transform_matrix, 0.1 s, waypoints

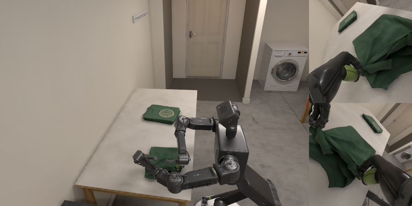R 352 61 68, 1 -1 -100, 27 -96 1, 0, tips 15 49 120, 19 60 126, 4 57 124, -13 53 122, -28 55 110. L 575 63 65, 0 0 -100, -4 100 0, 0, tips 15 -51 119, 18 -60 126, 4 -55 123, -12 -53 122, -27 -56 109. Base. Camera 245 1114 1201, 19 -85 -49, -98 -19 -6
right matrix: 0.963 0.270 0.007 0.352 0.270 -0.963 -0.006 0.061 0.005 0.008 -1.000 0.068; gripper: 0.000; thumb: 0.015 0.049 0.120; index: 0.019 0.060 0.126; middle: 0.004 0.057 0.124; ring: -0.013 0.053 0.122; little: -0.028 0.055 0.110
left matrix: -0.999 -0.036 -0.002 0.575 -0.036 0.999 0.001 0.063 0.002 0.001 -1.000 0.065; gripper: 0.000; thumb: 0.015 -0.051 0.119; index: 0.018 -0.060 0.126; middle: 0.004 -0.055 0.123; ring: -0.012 -0.053 0.122; little: -0.027 -0.056 0.109
base: 0.000 0.000 0.000

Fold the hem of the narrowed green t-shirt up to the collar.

right matrix: 0.963 0.271 0.008 0.352 0.271 -0.963 -0.004 0.064 0.007 0.006 -1.000 0.063; thumb: 0.019 0.070 0.108; index: 0.020 0.039 0.117; middle: 0.005 0.049 0.120; little: -0.028 0.056 0.110
left matrix: -0.999 -0.037 -0.008 0.575 -0.037 0.999 0.012 0.067 0.007 0.012 -1.000 0.061; thumb: 0.019 -0.070 0.108; index: 0.019 -0.039 0.117; middle: 0.005 -0.051 0.121
